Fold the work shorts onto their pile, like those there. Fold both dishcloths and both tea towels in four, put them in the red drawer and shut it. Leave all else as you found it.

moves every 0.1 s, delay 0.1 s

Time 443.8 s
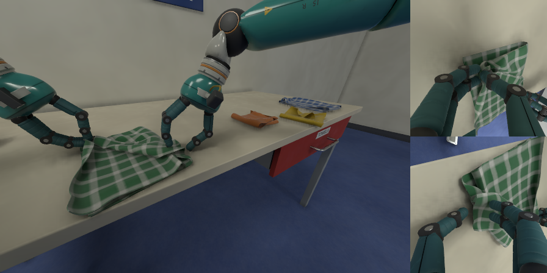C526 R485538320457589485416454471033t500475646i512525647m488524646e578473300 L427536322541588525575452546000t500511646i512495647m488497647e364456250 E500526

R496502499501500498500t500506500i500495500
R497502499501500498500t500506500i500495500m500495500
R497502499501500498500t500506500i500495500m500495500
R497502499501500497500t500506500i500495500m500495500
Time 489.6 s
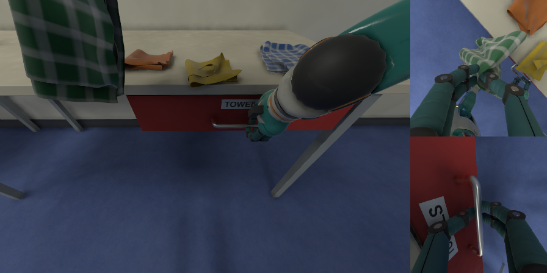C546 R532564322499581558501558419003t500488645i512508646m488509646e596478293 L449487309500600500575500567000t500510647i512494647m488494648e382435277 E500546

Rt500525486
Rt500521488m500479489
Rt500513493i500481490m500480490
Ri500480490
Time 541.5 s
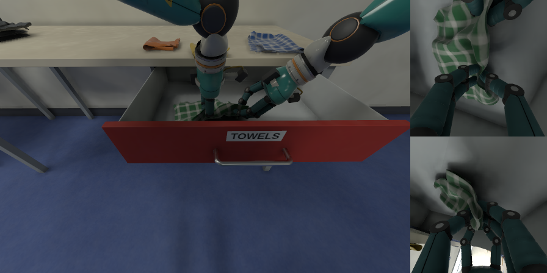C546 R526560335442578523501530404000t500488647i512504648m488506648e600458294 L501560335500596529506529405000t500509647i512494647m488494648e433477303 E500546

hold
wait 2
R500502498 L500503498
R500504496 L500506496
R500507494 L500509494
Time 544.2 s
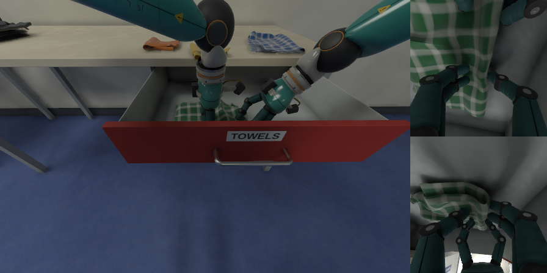C546 R526567330442581507501510400030t500476645i512523646m488523646e601466293 L502568329500600510507510401029t500524645i512477646m488478646e435482302 E500546

hold
hold
R500497495497500500500 L500497495496500500500
R500494491494500499500 L500494491493500500500
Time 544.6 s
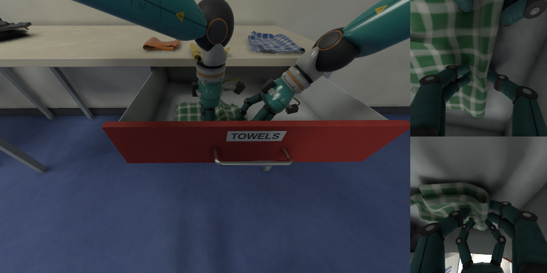C546 R526567328442581504501506400030t500476645i512523646m488522646e601466293 L502568328500600506507506400029t500524645i512477646m488478646e436482302 E500546

R502488492494500498500 L499489493495500500500
R505483494496500497500 L499483496497500500500
R508479497498500496500 L500478498
R510477500500500495500 L499477499
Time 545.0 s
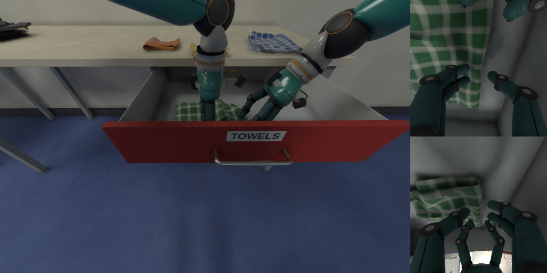C546 R528561326444583500501500400030t500476645i512523646m488522646e601461293 L501562326500600500506500400029t500524645i512477646m488478646e435480302 E500546

R509477501500500494500 L498478500
R508477502500500493500 L497478501
R508478503500499493500 L495478502
R509479504500499492500 L494478503
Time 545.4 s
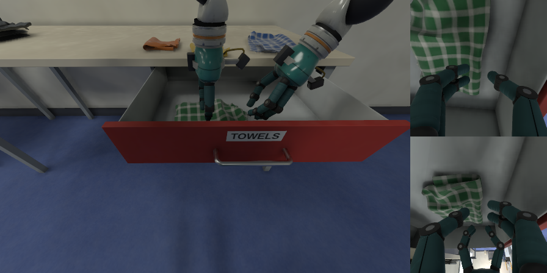C546 R532551327452588500501501400030t500476645i512523646m488522646e601448293 L500552326500600500506500400029t500524645i512477646m488478646e432474304 E500546

R509479505500500492500 L494479505
R508479506499500492500 L493480506
R509479507499500492500 L491479508
R509480507500500493500e499486496 L490480508
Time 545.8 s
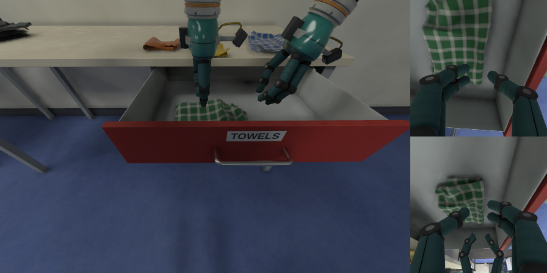C546 R536541329463593500501500400030t500476645i512523646m488522646e597436292 L497542329500600500507500400029t500524645i512477646m488478646e428469304 E500546

R506484506500500494500e502492496 L492485507
R504490504500500496500 L495490505
R503495503
L499499501
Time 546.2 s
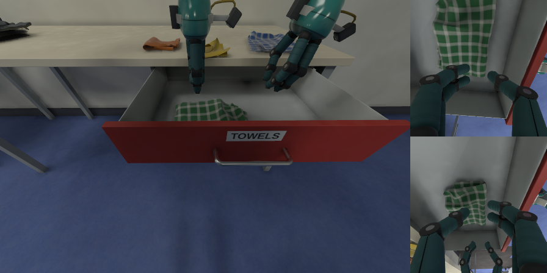C546 R539535332470595500501500400030t500476645i512523646m488522646e597431291 L494536331500600500506500400029t500524645i512477646m488478646e425465304 E500546

hold
hold
R495504498501500498500t500496500i500504500m500505500e496501503 L495504498501500500500t500504500i500496500m500495500
R490509496503500496500e491502506 L491508496503500500500
R485515494504501494500e483500510 L486513495504500500500t500504500
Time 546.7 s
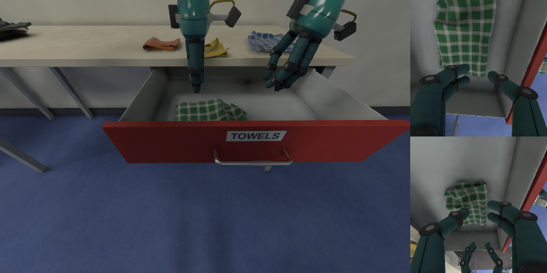C546 R539536331471596501501501400031t500475645i512524646m488523646e596432291 L493537331500600501506501400031t500525645i512476646m488477647e424465304 E500546

R482518493505501493500i500502500e474499513 L484517494505501500500
R482520493506501492500t500499500e470499514 L484518494506501500500
R484522493506501492500e470504514 L485520494506500500500e490505497
R486521493506501492500e473509512 L487520496506500500500e489506495
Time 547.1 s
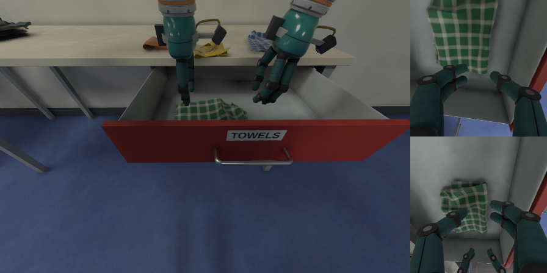C546 R531544328483598509500510400038t500472645i512527646m488527646e583432298 L486544328500600509506509401038t500528645i512473646m488473647e416467302 E500546

R488521495506501493500e478515511 L489520496506501500500
R491524496506501493500e484520510 L492523496506501501500
R494523497506501493500e486524509 L495522498506500500500
R496523498505501494500e489522507 L497523498504500500500
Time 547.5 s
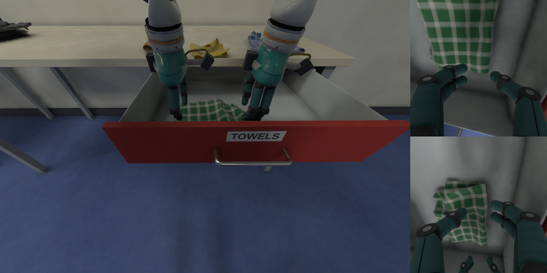C546 R526555327494598519501519402039t500472645i512527646m488527646e575441303 L482555327499598519505519402038t500528645i512473646m488473647e413473300 E500546

R498523500503501496500e488522506 L498522499503501500500
R499524500502501498500 L499524500
R500524499e499524503 L500525499
R500518501e504521501 L501517501
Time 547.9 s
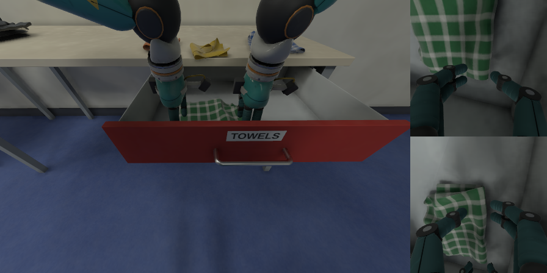C546 R526564326500597523501523403039t500472645i512527646m488527646e572448305 L481564327499598522504522403038t500528645i512473646m488473647e414477299 E500546

R501512500e504516500 L500512500
R500505500e504508499 L500506500
R500502500
hold
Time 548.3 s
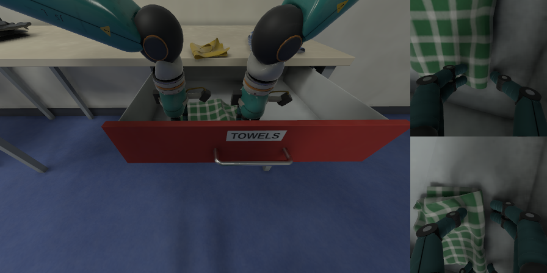C546 R526569326500597523501523403039t500472645i512527646m488527646e573455305 L481569327500597522504522403038t500528645i512473646m488473647e415481299 E500546

hold
R500501502498500500500t500504500i500496500m500496500 L499502502499499500500t500497501i500503500m500504500
R500502504496500500500t500505500 L499502505497499500500t500497501i500504501m500505500
R500502505497500500500t500505500i500496500m500496500 L499503505497500500500t500496500m500505500
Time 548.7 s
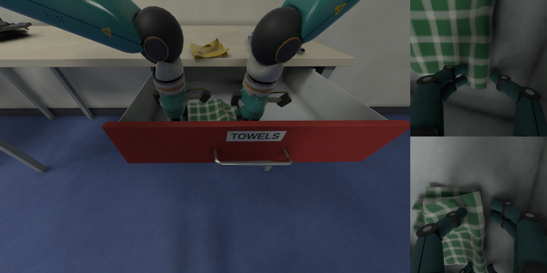C546 R526570327500598521501521402035t500474645i512525646m488525646e573456305 L481569327500598521505521402034t500526645i512475646m488474647e415481299 E500546

R500502504t500505500i500496500m500496500 L499503504t500495500i500505500m500505500
R500501504501500500500t500505500i500496500m500496500 L499502504502500501500i500506500m500505500
R500501503504500500500t500505500m500496500 L500502504504500501500t500496501i500506500m500505500
R500501503506500500500t500505500i500496500m500496500 L500501503506500500500t500496501i500505500m500505500
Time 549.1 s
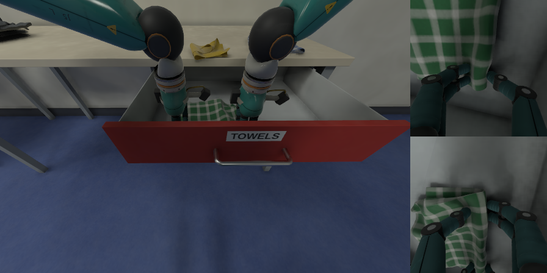C546 R526570328500598519501519402025t500479645i512521646m488521646e572456305 L481570329499598519504520402024t500521645i512480647m488480647e416481299 E500546

R500501503507500500500t500505500i500497501m500496501 L499502503507500500500t500496501i500506500m500505500
R501501503507500500500t500505500i500497501 L499502503507500501500t500495500i500506500m500505500
R500501502507500500500t500505500i500496500m500496500e501503500 L499502503507500501500t500495500i500506500m500505500
R500501503t500505500i500496500m500495500 L499501503505500500500t500496500i500506499m500505500
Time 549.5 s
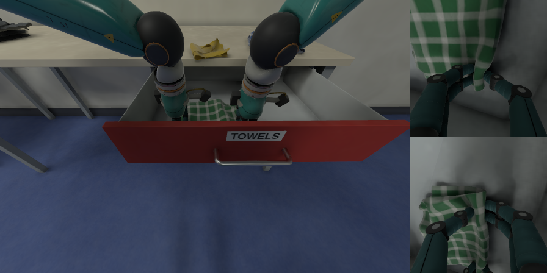C546 R526570330500595530501530405013t500486645i512516646m488516646e573457305 L481570330499596530504530405011t500514645i512486647m488486647e416482299 E500546

R500500504502500500500t500505500i500496500 L499500503t500496500i500507499m500505500
R500499504t500505500i500496500m500496500 L499500503501499500500t500495500i500507499m500506499
R500499502501500500500t500505500i500495500m500495500 Lt500495500i500506500m500507499
Rt500506500i500495500m500495500 L500500501501500500500t500499500i500506500m500507499
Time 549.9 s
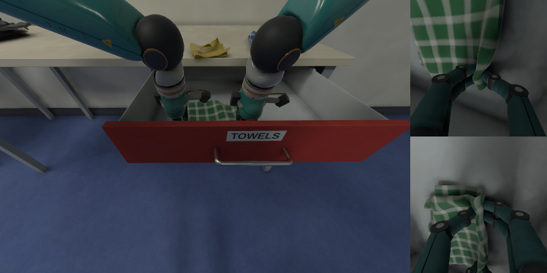C546 R526570331500594533501533406006t500490646i512513647m488512647e573457305 L481569331499594533504533406005t500512646i512491647m488488648e415482298 E500546

Rt500507500i500494500m500494500 Li500507499m500503499
Rt500502499i500493499m500493499 Lt500495498i500504498m500505498
Ri500492499m500492499 Lt500490497i500506497m500508497
Ri500492499m500492499 Lt500487495i500508496m500510496
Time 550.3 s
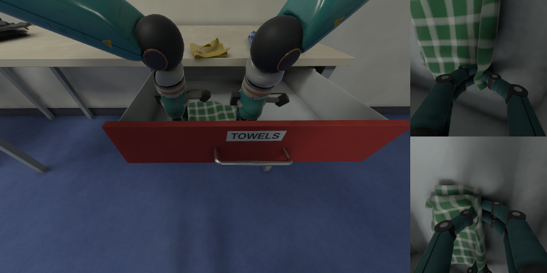C546 R526570331500594534501534406001t500492648i512510648m488509648e573457305 L481569332499594534504534406005t500513647i512494648m488489648e415482298 E500546

Ri500492499m500492499 Lt500486494i500509496m500511495
Rt500507497i500496498m500496498
Rt500512495i500493496m500493496
Rt500516493i500491495m500491495
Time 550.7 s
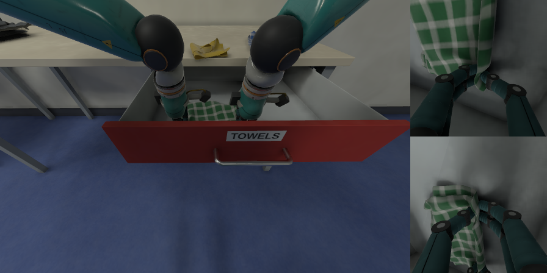C546 R526570331500594533501533406001t500488648i512506648m488505648e573457305 L481569331499594534504534406000t500510646i512495647m488492646e415482298 E500546

Rt500516493i500489495m500489495 Lm500508497
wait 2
R500495501 L500496501499500500500
R500489503499500501500 L500490502498501500500
R500482505498500501500 L500483504498502500500
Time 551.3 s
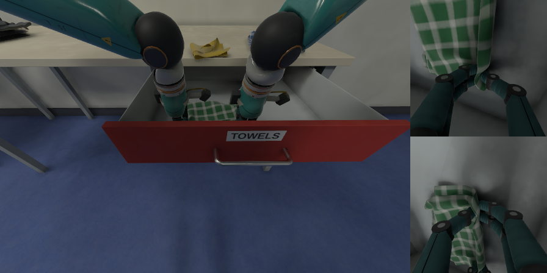C546 R526568331500594533501533406000t500489647i512507648m488506648e573457305 L481568332499595533504533406000t500510646i512495647m488492646e415481298 E500546

R499478506497500500500e498478499 L500478505498502500500
R499476508e496478499 L500477507
R498476510e499480498 L499477508500501500500
R499478510501500500500e500484498 L499478509
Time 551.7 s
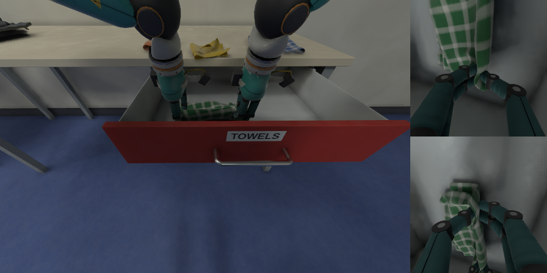C546 R525559334500595531501531405000t500489647i512507648m488506648e574448304 L481559334500595531502531405000t500510646i512495647m488492646e414475300 E500546

R498478511502500500500 L499477511501500500500
R498478512502500500500 L497478513502500500500
R497478513502500500500 L497478514502500500500
R496479512502500500500 L497479513502500500500
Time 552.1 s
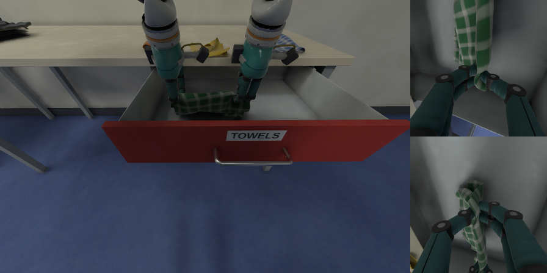C546 R524548340499594533501533406000t500489647i512507648m488506648e574441303 L480549339500594533501533406000t500510646i512495647m488492646e412469300 E500546

R496478512503500500500 L496478512503500500500
R496478512504500500500e497486497 L495478511504500501500
R495478512504500500500 L494478511504500501500
R493478511504500500500 L493478512504500500500
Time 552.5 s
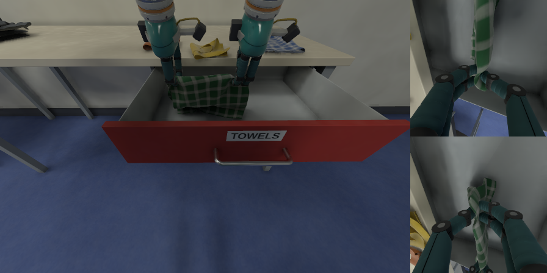C546 R522538346499592538501538408000t500489647i512507648m488506648e574434301 L477538345499592538501538408000t500510646i512495647m488492646e410462300 E500546

R492479511504500500500 L492479512504500500500
R491480512505500500500 L491480512505500500500
R491482513506500500500 L491482513506500500500
R490485515508500500500 L490485514508500500500
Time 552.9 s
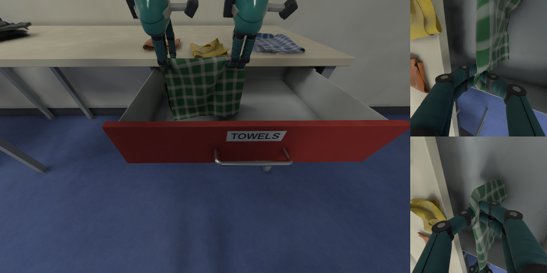C546 R518529351499589545501545411000t500489647i512507648m488506648e572430300 L474529351499589545501545411000t500510646i512495647m488492646e406458299 E500546

R488487515510500500500e489494500 L488486515510500500500
R490491512509500500500 L490491512509500500500
R493494508506500500500 L493494508506500500500
R497498503503500500500 L497498504503500500500
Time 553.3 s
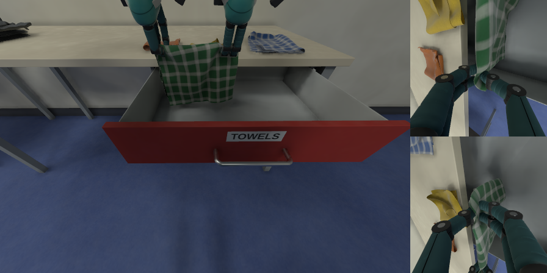C546 R514524357499583556501556417000t500489647i512507648m488506648e568429301 L470525356500583555501555417000t500510646i512495647m488492646e403456297 E500546

hold
hold
R500500500
hold
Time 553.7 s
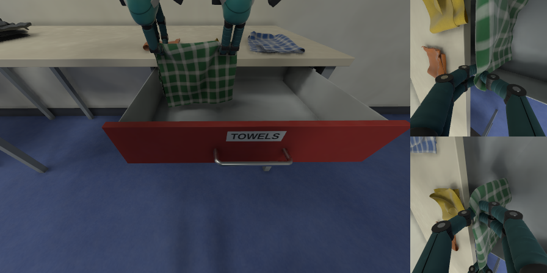C546 R514524357499582557501557418000t500489647i512507647m488506648e568429301 L469524357500583556501556417000t500510646i512495647m488492646e403456297 E500546

hold
hold
hold
hold
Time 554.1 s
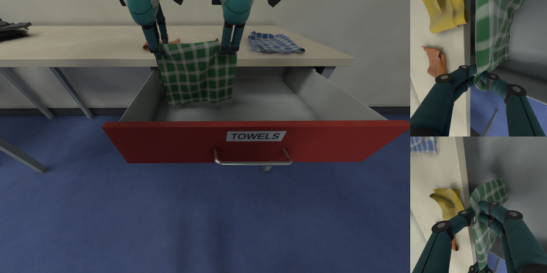C546 R514524357499582557501557418000t500489647i512507647m488506648e568429301 L469524357500583556501556417000t500510646i512495647m488492646e403456297 E500546

hold
hold
hold
hold
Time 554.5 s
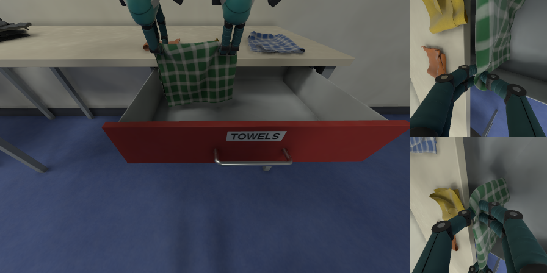C546 R514524357499582557501557418000t500489647i512507647m488506648e568429301 L469524357500583556501556417000t500510646i512495647m488492646e403456297 E500546

hold
hold
hold
hold
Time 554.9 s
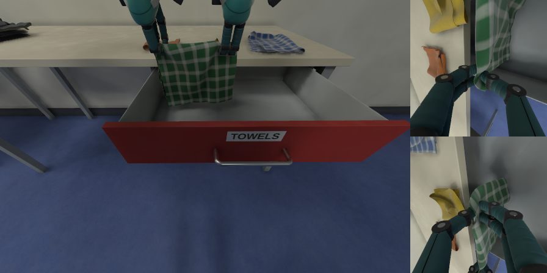C546 R514524357499582557501557418000t500489647i512507647m488506648e568429301 L469524357500583556501556417000t500510646i512495647m488492646e403456297 E500546

hold
hold
hold
hold
